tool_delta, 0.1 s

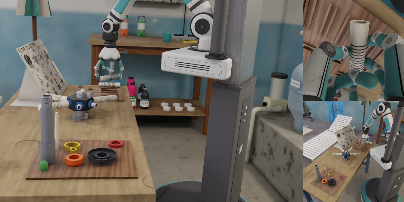R -195 385 1789, -1 100 1, -27 1 -96, 55, tips 0 -19 146, 42 -12 148, 16 22 148, -36 48 146, 20 7 93. Base. Camera 482, 2 27 96, 100 -6 0

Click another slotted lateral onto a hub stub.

R523552480499500468485t500516491i487502497m492484492r511485498l500500500 B500500500
